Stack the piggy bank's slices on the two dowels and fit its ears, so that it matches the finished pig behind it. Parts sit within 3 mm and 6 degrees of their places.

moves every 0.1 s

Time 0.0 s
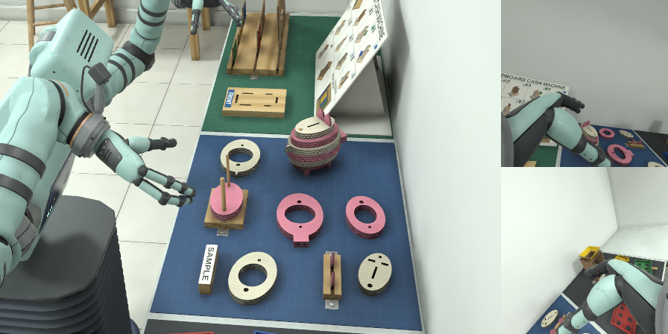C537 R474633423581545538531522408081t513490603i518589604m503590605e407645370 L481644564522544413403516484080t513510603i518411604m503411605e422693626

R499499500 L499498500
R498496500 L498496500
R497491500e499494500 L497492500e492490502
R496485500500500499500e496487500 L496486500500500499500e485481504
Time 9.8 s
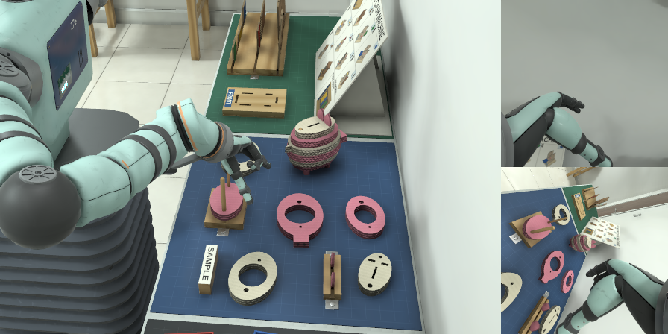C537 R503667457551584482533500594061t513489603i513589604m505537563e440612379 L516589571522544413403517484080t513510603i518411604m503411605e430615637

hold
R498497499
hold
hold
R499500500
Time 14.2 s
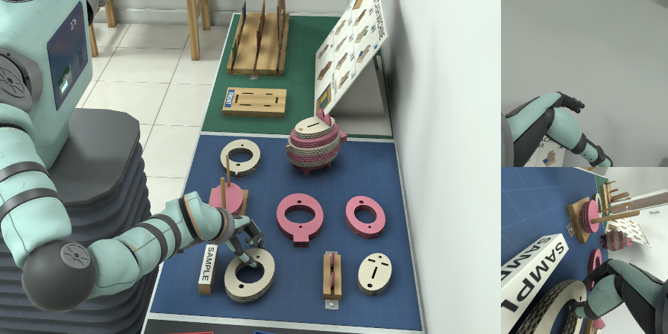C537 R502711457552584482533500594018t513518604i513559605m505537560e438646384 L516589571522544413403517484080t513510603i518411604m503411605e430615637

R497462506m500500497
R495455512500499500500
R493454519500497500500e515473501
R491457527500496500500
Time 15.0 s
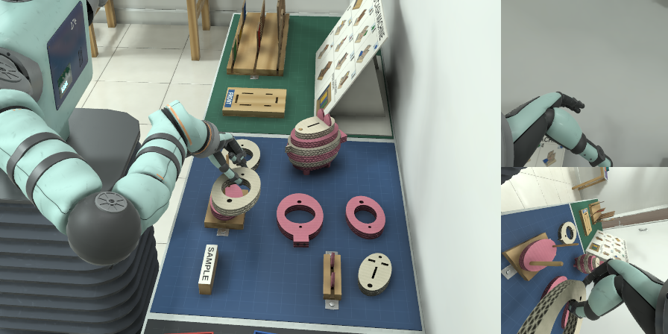C537 R495680479553584487523500597018t513518604i513559605m505537557e454631390 L516589571522544413403517484080t513510603i518411604m503411605e430615637

R484488548500493500500
R484495547500493500500
R484502544501494500500
R487508535501495500500
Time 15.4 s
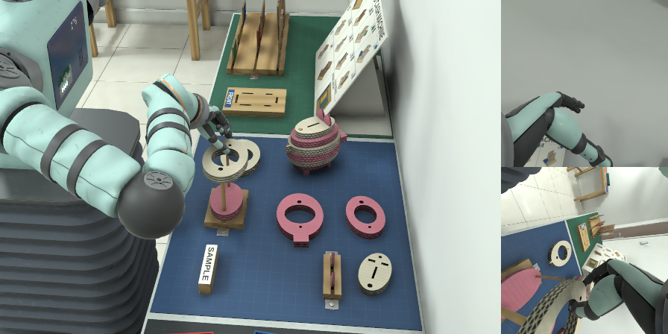C537 R488679502554584493513500599017t513518604i513559605m505537557e466637407 L516589571522544413403517484080t513510603i518411604m503411605e430615637

R492512522
R495510510
R497504502500499500500
hold
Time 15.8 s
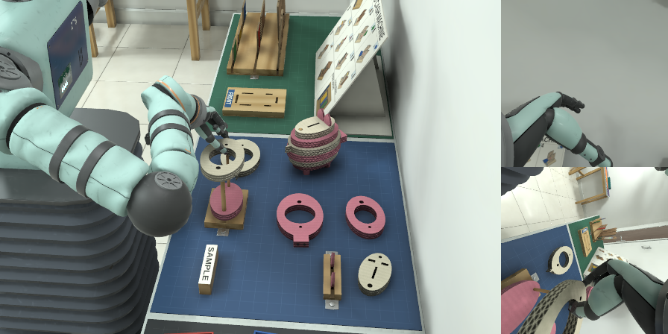C537 R486682506554584494511500599017t513518604i513559605m505537557e467641413 L516589571522544413403517484080t513510603i518411604m503411605e430615637

R499499499
hold
hold
R499500499500498499500
R499502499500496499500
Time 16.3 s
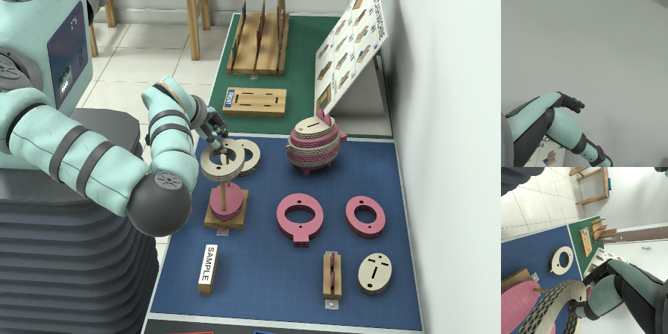C537 R486683507554584495509500600017t513518604i513559605m505537557e467641413 L516589571522544413403517484080t513510603i518411604m503411605e430615637

R499502499499495499500
R499502499499495499500
R499502499
R499501499
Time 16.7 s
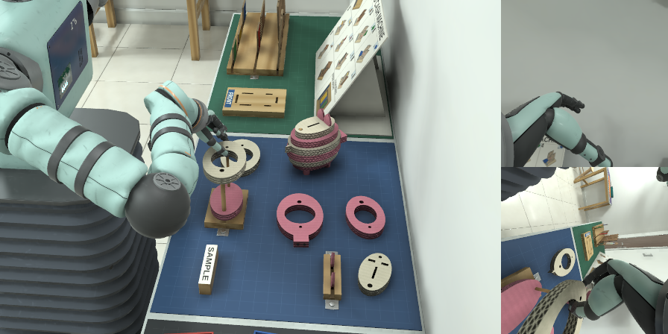C537 R486684507556583497503501600017t513518604i513559605m505537557e467641412 L516589571522544413403517484080t513510603i518411604m503411605e430615637

R499501499
R499502499
R499502499
R499501499
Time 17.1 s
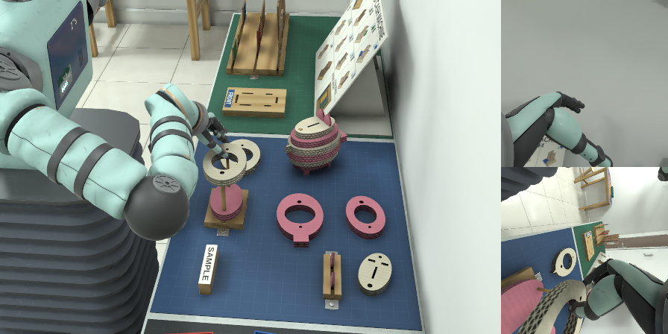C537 R486686507556583497503501600017t513518604i513559605m505537557e466642412 L516589571522544413403517484080t513510603i518411604m503411605e430615637

hold
hold
hold
R498505500
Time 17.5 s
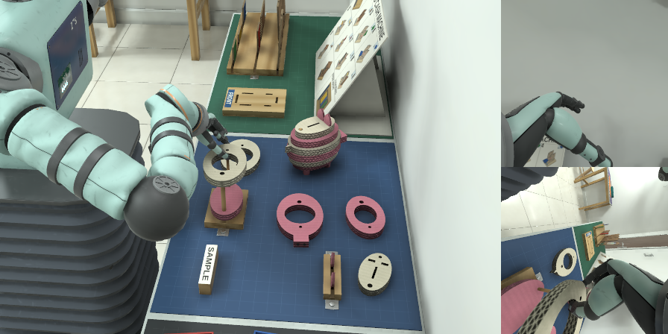C537 R486686507556583497503501600017t513518604i513559605m505537557e466642412 L516589571522544413403517484080t513510603i518411604m503411605e430615637

R498512500e498506501
R499516499
R499518499
R499519499
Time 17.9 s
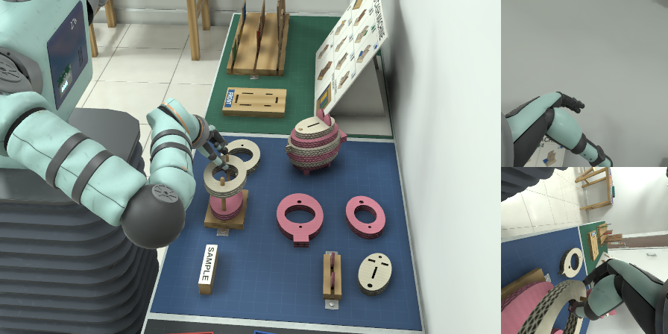C537 R486694507555583497503501600017t513518604i513559605m505537557e465646412 L516589571522544413403517484080t513510603i518411604m503411605e430615637

R499519499
R499518499499500499500
R499518499
R498516499
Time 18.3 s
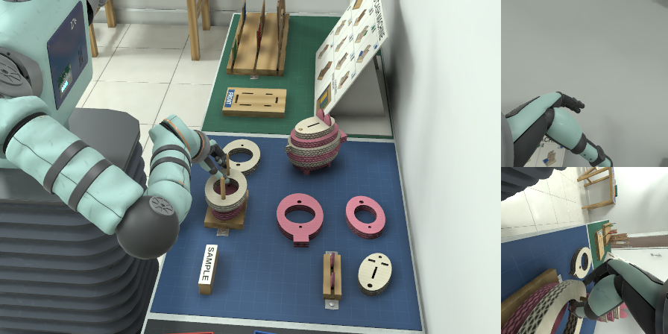C537 R486702507556583496503502600017t513518604i513559605m505537557e462652413 L516589571522544413403517484080t513510603i518411604m503411605e430615637

R499513499
R499507499
R499501499
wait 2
Rt501502500i500498500
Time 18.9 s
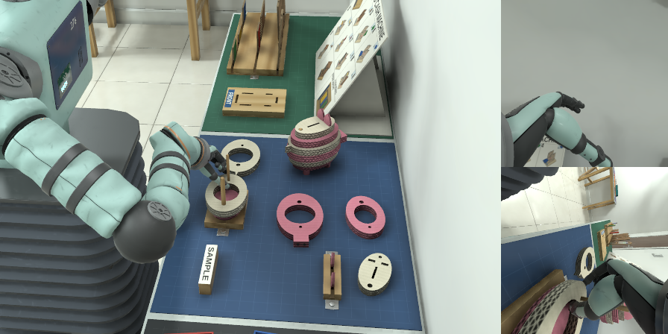C537 R486706507556583496503502600017t512519604i513559605m505537557e460654413 L516589571522544413403517484080t513510603i518411604m503411605e430615637

Rt501500500i500499500
Rt500499500i500501500
R499497499t500498500i500502500
R499489499t500498500i500503500
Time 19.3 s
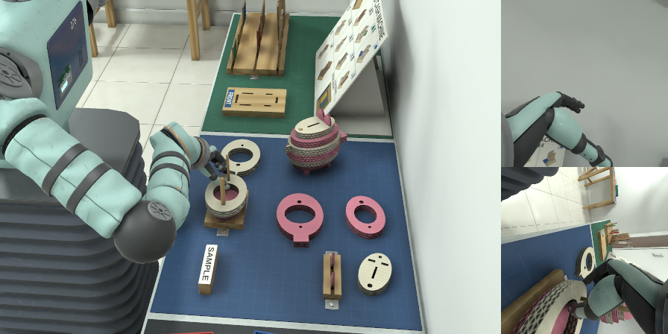C537 R486706507556583496503502600020t513517604i513561605m505537557e461654413 L516589571522544413403517484080t513510603i518411604m503411605e430615637

R499479499t500497500i500503500
R502467499500502500500t500494500i500506500m500500502
R505457498501506500500m500500503
R509456496501511501500m500500504e513476503
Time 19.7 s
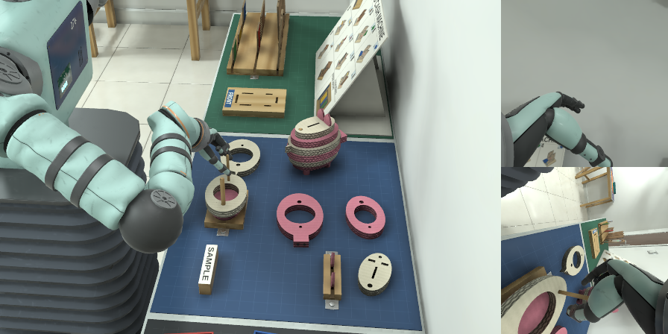C537 R487692506556583495507501600027t512512604i513566605m505537559e464648412 L516589571522544413403517484080t513510603i518411604m503411605e430615637

R513460493500515502500m500500503
R515467493500518502500m500500502
R516475493501519501500
R516481493501519501500m500500501
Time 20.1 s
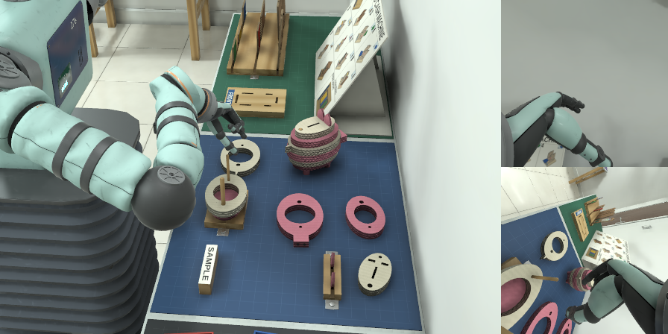C537 R494678503550584482533501595029t512511604i513568605m505537562e469640415 L516589571522544413403517484080t513510603i518411604m503411605e430615637

R516485492501519502500
R516488492501519501500
R516490493501518501500
R516492493501518501500
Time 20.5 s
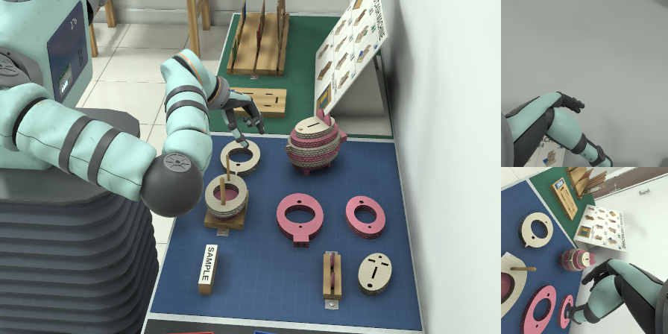C537 R501674500542586471555501583029t512511604i513568605m505537562e471638420 L516589571522544413403517484080t513510603i518411604m503411605e430615637

R516494492501518501500
R516495492501518501500
R517497492501519500500
R516499492501519500500
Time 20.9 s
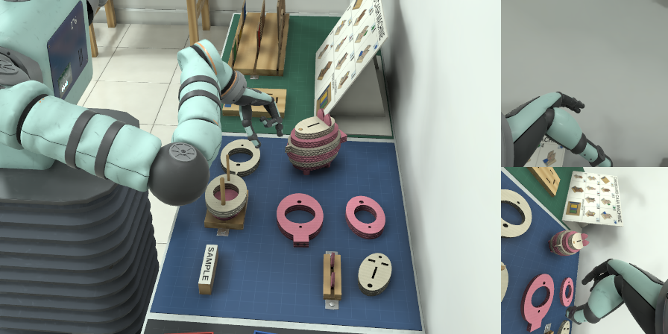C537 R509672496529587461579501562029t512511604i513568605m505537562e473637424 L516589571522544413403517484080t513510603i518411604m503411605e430615637

R516500492502518501500
R516502492502518500500e504497511
R516504492501518500500
R516505492501518500500
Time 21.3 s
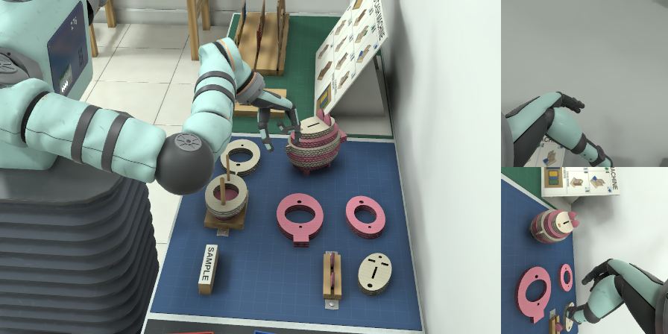C537 R516673493516589457593501537029t512511604i513568605m505537562e475636429 L516589571522544413403517484080t513510603i518411604m503411605e430615637

R516507491502518500500
R516510491502518500500
R516512491502519499500
R516515492502519499500
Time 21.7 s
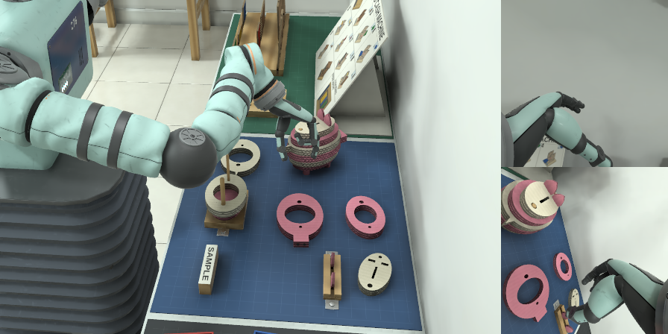C537 R524678489503590456600501509029t512511604i513568605m505537562e475638435 L516589571522544413403517484080t513510603i518411604m503411605e430615637

R516520492502518499500
R516527491502518499500
R515534491502517499500
R512539493501514499500
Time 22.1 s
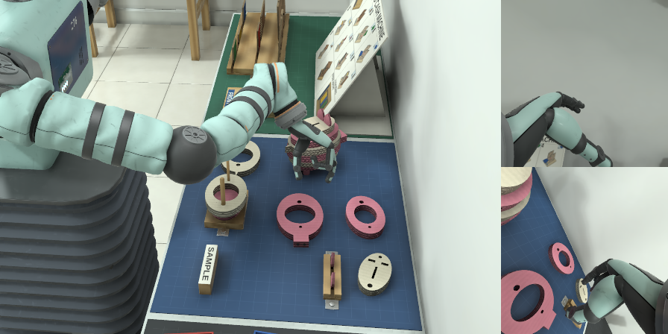C537 R531691486491591460598501481029t512511604i513568605m505537562e474642443 L516589571522544413403517484080t513510603i518411604m503411605e430615637

R508541495501510499500
R504534497501505499500
R501523498
R499512499
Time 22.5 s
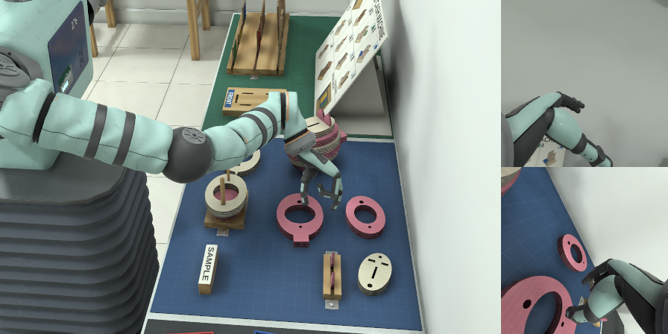C537 R534706485488591461596500471029t512511604i513568605m505537562e472648450 L516589571522544413403517484080t513510603i518411604m503411605e430615637

hold
hold
hold
R499503499t500505500i500495500
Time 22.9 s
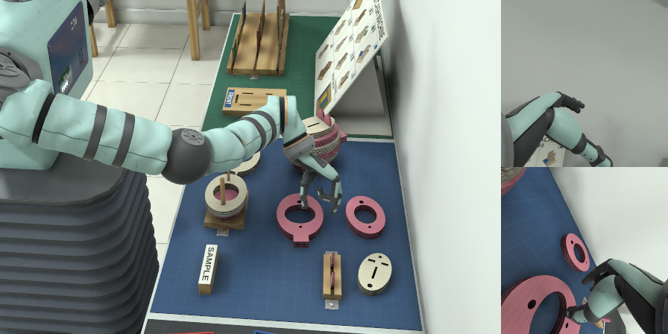C537 R534707485488591461596500471029t512511604i513568605m505537562e472648450 L516589571522544413403517484080t513510603i518411604m503411605e430615637

R499508499
R499510499t500505500i500495500
R499510500t500501500i500499500
R498510500t500504499i500495499m500500499
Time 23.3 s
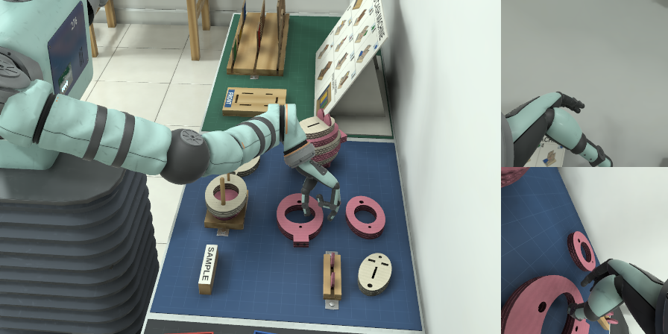C537 R534712485488591461596500471022t513515604i513563605m505537562e471650452 L516589571522544413403517484080t513510603i518411604m503411605e430615637

R498509499t500501500i500498500m501500500
R499505499t500502500i500497500m500500499
Rt500503500i500496500m500500498
Rt500501500i500499500m500500501
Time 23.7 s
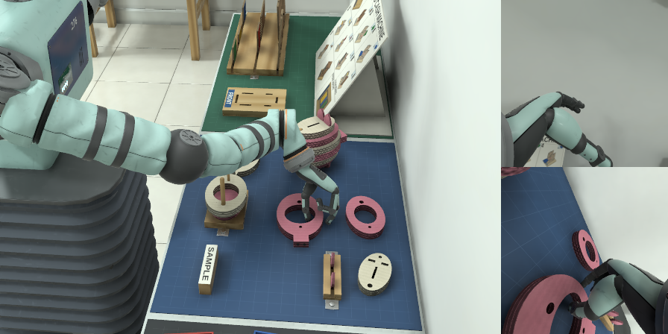C537 R534715485488591461596500472017t513518604i513558605m505537561e470651454 L516589571522544413403517484080t513510603i518411604m503411605e430615637

Ri500502500m500500501
Rt500501500i500498500
Rt500504500i500495500
hold
Rt500504500i500495500
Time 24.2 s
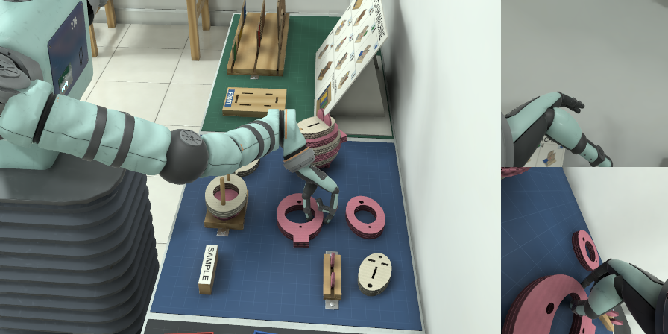C537 R534715485488591461596500472012t513522604i513555605m505537562e470651453 L516589571522544413403517484080t513510603i518411604m503411605e430615637

Rt500504500i500495500
Ri500495500
Rt500503500i500495500
Rt500501500i500498499
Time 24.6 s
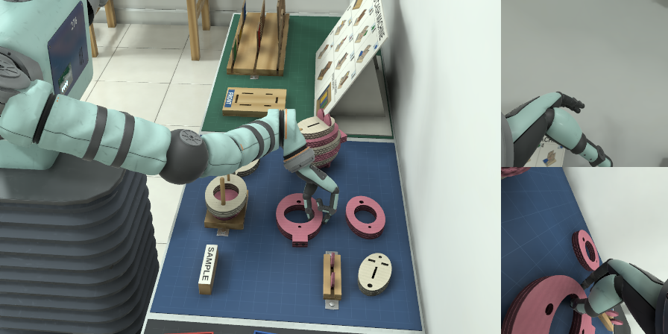C537 R534715485488591461596500472008t513524604i513551606m505537562e470651453 L516589571522544413403517484080t513510603i518411604m503411605e430615637

R499497499t500502500i500497499m500500499
R498490499t500505499i501496499m500500498
R497480499501499500500m500500497e505491490
R494469500501494500500e507487480
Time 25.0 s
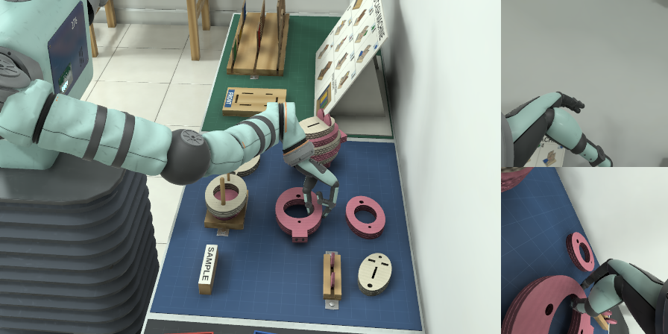C537 R533709485489592462596500474008t513524605i513551606m505537560e471649451 L516589571522544413403517484080t513510603i518411604m503411605e430615637

R491462501500488500500e507487473
R488465501500484500500
R486471501500483500500
R486476502499482500500
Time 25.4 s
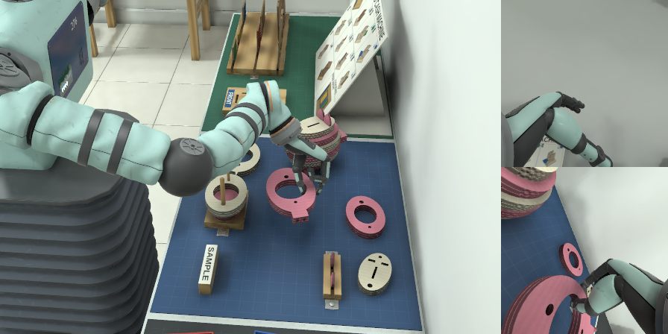C537 R529695486499592460600499497008t513524605i513551606m505537559e473644438 L516589571522544413403517484080t513510603i518411604m503411605e430615637

R486480502499481500500
R486484502500481501500
R486486502500482501500
R486487502500482500500
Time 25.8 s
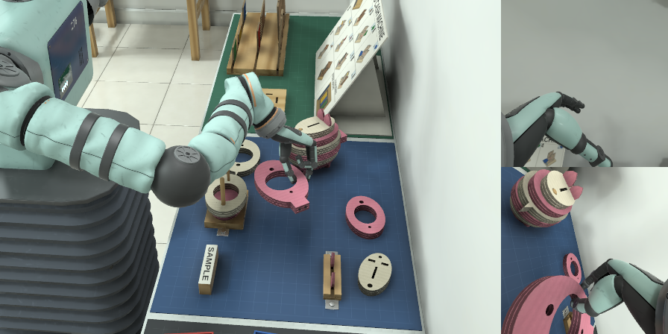C537 R523689488511592461597500526008t513524605i513551606m505537559e473641428 L516589571522544413403517484080t513510603i518411604m503411605e430615637

R487488502500482500500
R486489502500482501500e498490483
R486490502500482500500
R487491502500482500500
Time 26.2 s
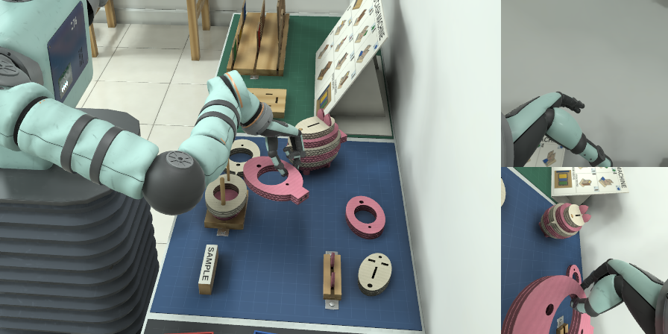C537 R518685489521591466585500552008t513524605i513551606m505537559e472638420 L516589571522544413403517484080t513510603i518411604m503411605e430615637

R487491501500482501500
R487491501500482500500
R486493501501482500500
R486494501500482501500
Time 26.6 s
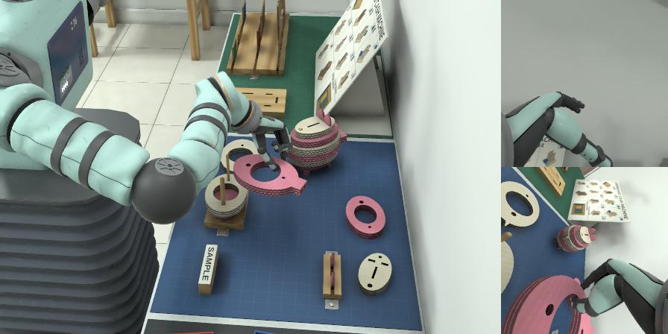C537 R513682490530591473568500574008t513524605i513551606m505537559e469635413 L516589571522544413403517484080t513510603i518411604m503411605e430615637

R487493501500482500500
R487494501500481500500
R487495501500481501500
R487495501500482500500
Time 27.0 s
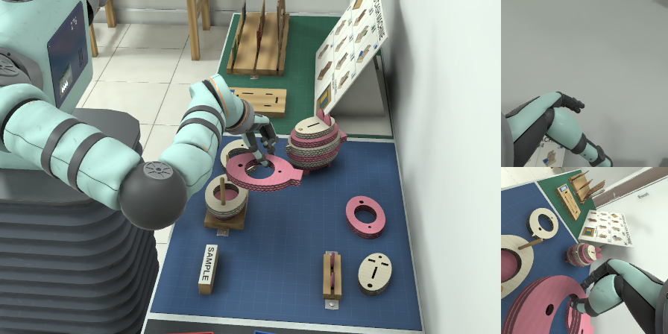C537 R508680491536591482544500590008t513524605i513551606m505537559e467632407 L516589571522544413403517484080t513510603i518411604m503411605e430615637

R487495501501482500500
R487495501501482500500
R487495501500482500500
R487496501500482500500
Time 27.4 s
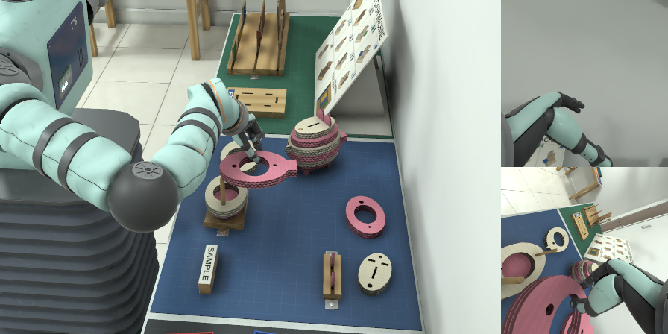C537 R502678492540591493517500598008t513524605i513551606m505537559e465629402 L516589571522544413403517484080t513510603i518411604m503411605e430615637

R487496502500481501500
R487497501500481501500
R487497501500482500500
R488497501500482500500
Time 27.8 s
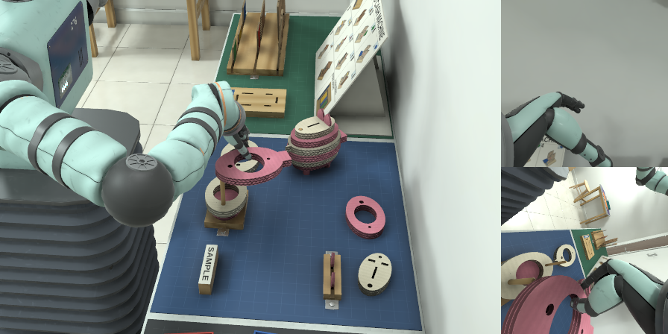C537 R497677494540591505489500599008t513524605i513551606m505537559e464624400 L516589571522544413403517484080t513510603i518411604m503411605e430615637

R488498501500481500500t501504499i500496499m500500499
R487498501500481500500
R487498501500482500500
R487498502500482500500
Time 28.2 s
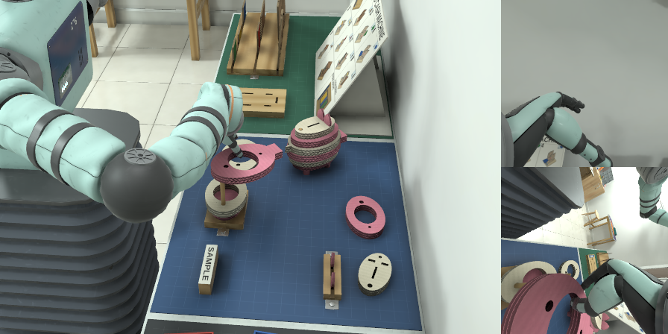C537 R492677495537591516462500593008t513524604i513551606m505537558e464622400 L516589571522544413403517484080t513510603i518411604m503411605e430615637

R488499502500481500500
R488500501500481500500
R487500501500481500500
R488500501500481500500
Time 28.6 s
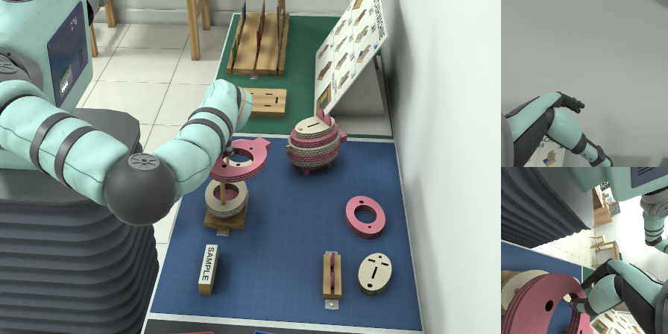C537 R486677496531591526437500578008t513524604i513551606m505537558e464625401 L516589571522544413403517484080t513510603i518411604m503411605e430615637

R488500502500482500500
R488501502500482500500
R488501501500482499500
R489502501500484500500
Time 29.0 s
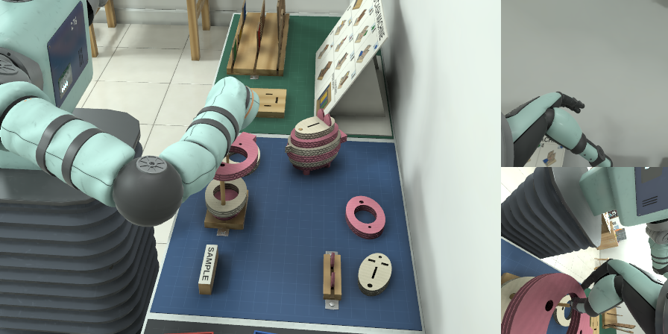C537 R481678497524591533418500558008t513524604i513551606m505537558e466628404 L516589571522544413403517484080t513510603i518411604m503411605e430615637

R490503501500485500500
R491503501500486500500
R492504501499488500500e505501509
R492506501499490500500e504502508
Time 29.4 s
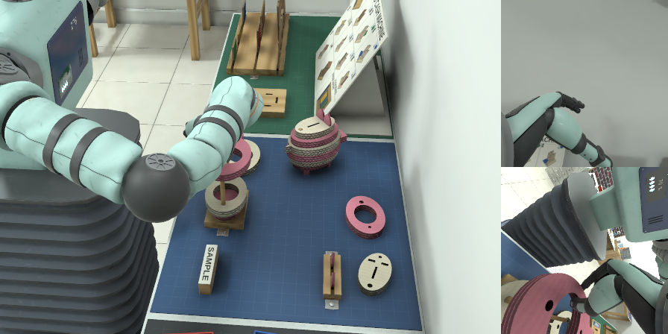C537 R478681498516592537408500540008t513524604i513551606m505537558e468630408 L516589571522544413403517484080t513510603i518411604m503411605e430615637

R494507500500492500500e502505505
Re501503503
R499500499
R499499499
hold
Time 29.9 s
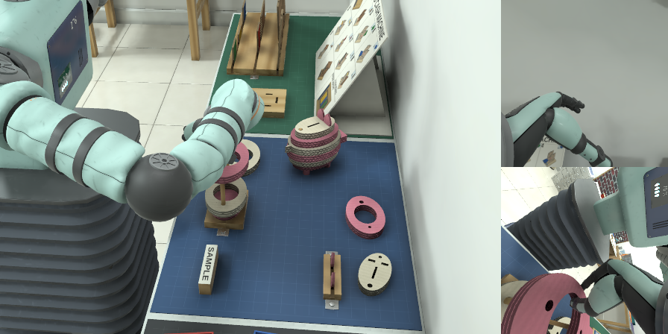C537 R477682499514591538406500535008t513524604i513551606m505537558e468631409 L516589571522544413403517484080t513510603i518411604m503411605e430615637

R499499499
Rt499504499
hold
R500499498
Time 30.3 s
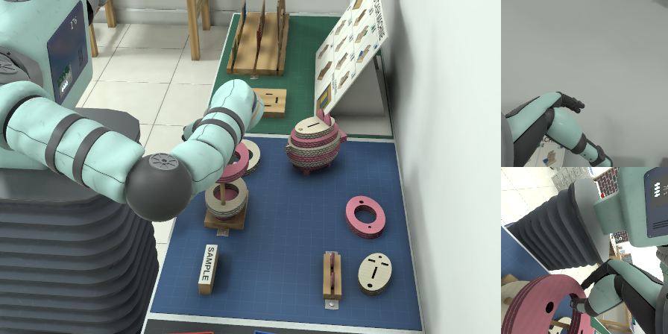C537 R477683499514592538406500535007t513524604i513551606m505537558e468631409 L516589571522544413403517484080t513510603i518411604m503411605e430615637

hold
R499499499
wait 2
R498500499501499499500
R498501499
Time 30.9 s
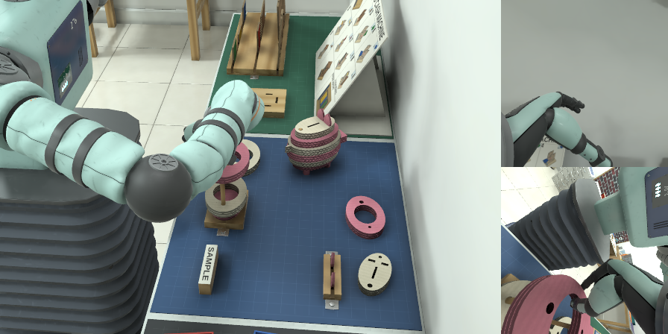C537 R477683499514591538406500535007t513524604i513551606m505537558e468631409 L516589571522544413403517484080t513510603i518411604m503411605e430615637

R498502499501499499500
R497502500501499499500
R498501500501499499500
R499501499
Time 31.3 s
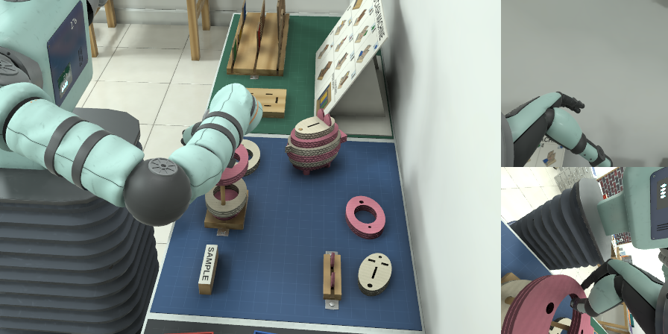C537 R476684499515591540406500534007t513524604i513551606m505537558e468633409 L516589571522544413403517484080t513510603i518411604m503411605e430615637

R499501499
R499503499
R499508499
R499512499
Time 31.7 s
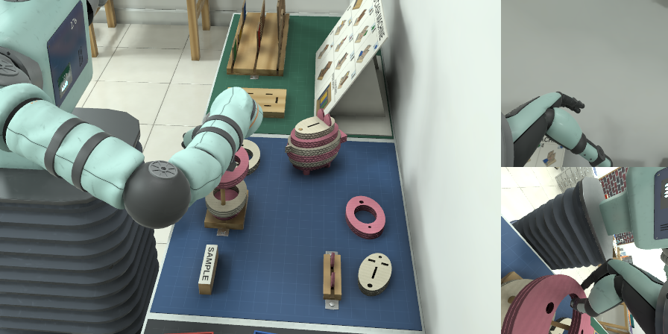C537 R476687499515590540406501533007t513524604i513551606m505537558e467634409 L516589571522544413403517484080t513510603i518411604m503411605e430615637

R498516499
R498519499
R499519499
R499518499
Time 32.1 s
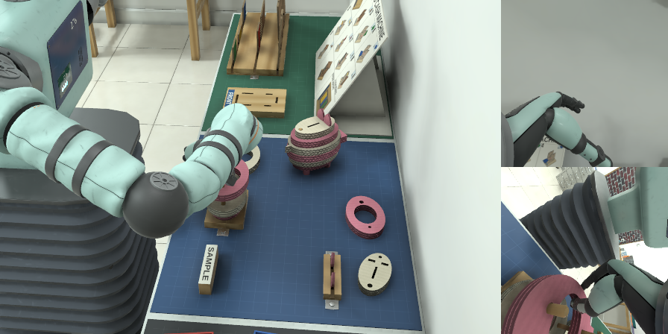C537 R476695499515590540406501533007t513524604i513551606m505537558e466640410 L516589571522544413403517484080t513510603i518411604m503411605e430615637

R499517500
R499514500
R499508499
hold
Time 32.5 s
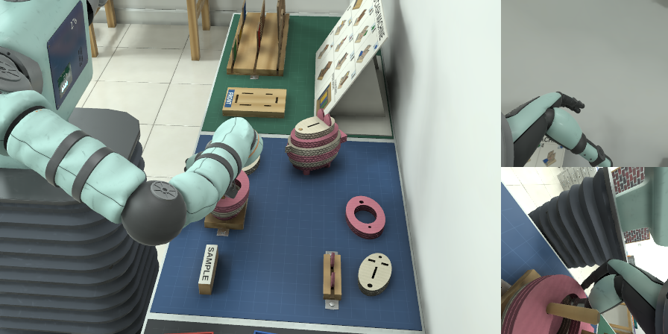C537 R476702499515590540406501533007t513524604i513551606m505537558e465644411 L516589571522544413403517484080t513510603i518411604m503411605e430615637

hold
R499499499t500503499i500497499
R499499499499500500500t500501500i500499500
Rt500499500i500501500
